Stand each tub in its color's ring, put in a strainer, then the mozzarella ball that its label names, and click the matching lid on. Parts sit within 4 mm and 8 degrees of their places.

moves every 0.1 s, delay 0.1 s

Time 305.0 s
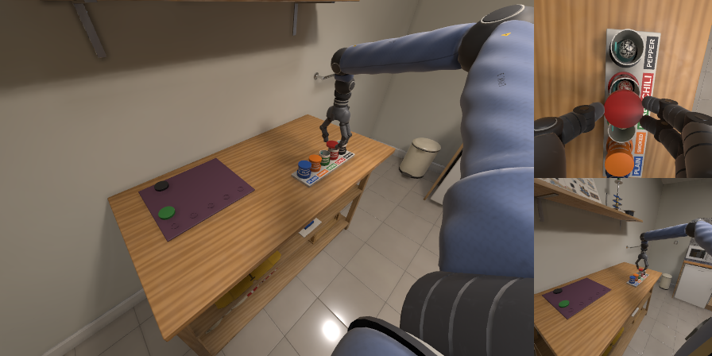C540 R578628470501600499567499426052t500462677i515536678m485536678e615515371 E476540

R505501502e496510506
R510503506e497516507
R510505506e497516507
R506505503e495512507
R501504501
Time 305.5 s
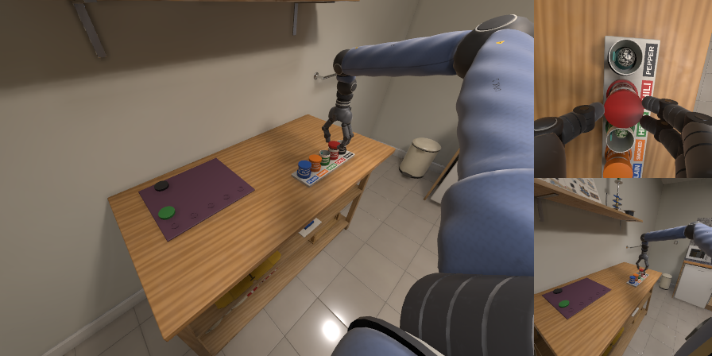C540 R581630473501600499567499426052t500462677i515536678m485536678e615519372 E476540

R499504498
R499503498
R500503498
R500503499
R499503498
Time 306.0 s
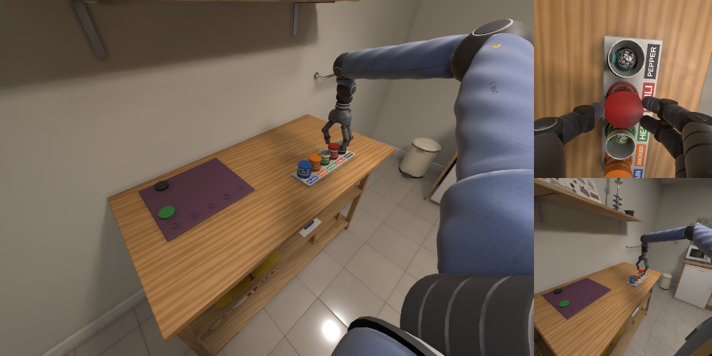C540 R581633473501600499567499426052t500462677i515536678m485536678e615520373 E476540

hold
hold
R500498499
R500498499
hold
hold
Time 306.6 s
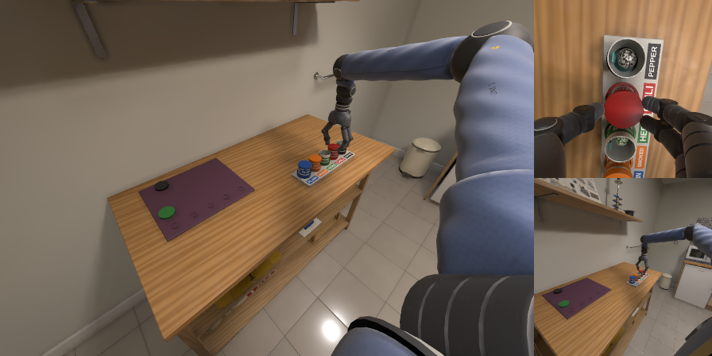C540 R581634473501600499567499426052t500462677i515536678m485536678e615521373 E476540

Rt500502500i500499500m500499500
Rt500499500i500499500m500499500
Rt500498500i500502500m500502500
Rt500497500i500503500m500503500
Rt500496500i500505500m500504500
Rt500496500i500505500m500505500
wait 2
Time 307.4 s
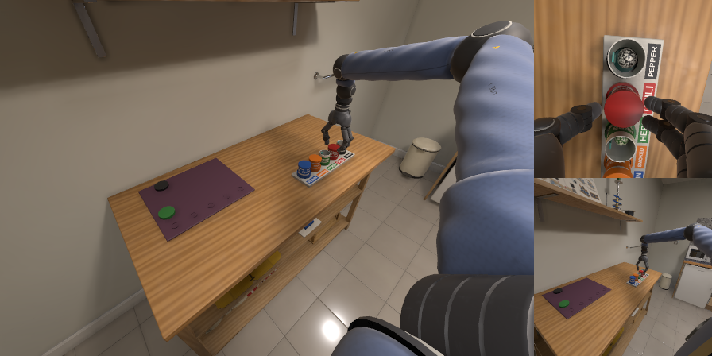C540 R581634473501600499567499426061t500457677i515541678m485540678e615521373 E476540

R499495498
R499489498
R494484496
R484480491
R471482484
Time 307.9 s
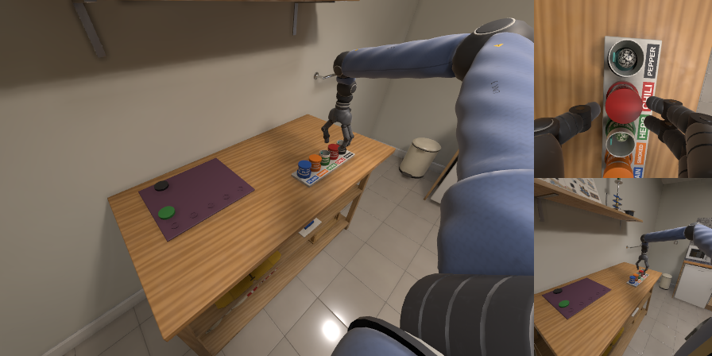C540 R580630472501600499567499426064t500456677i515542678m485542678e615518372 E476540

R459488478
R453495474e493496503
R450500473e490497505
R450502474e489500506
R450503473e488502507
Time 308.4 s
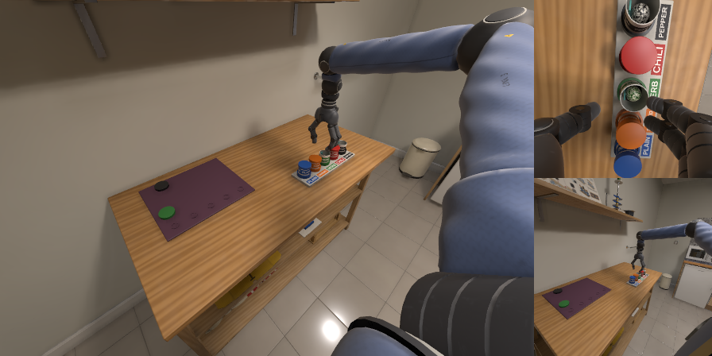C540 R560626462501600500567499426064t500456677i515542678m485542678e614515371 E476540

R450502473e486501508
R451501473e484501509
R451502473e482500509
R451502474
R450502474
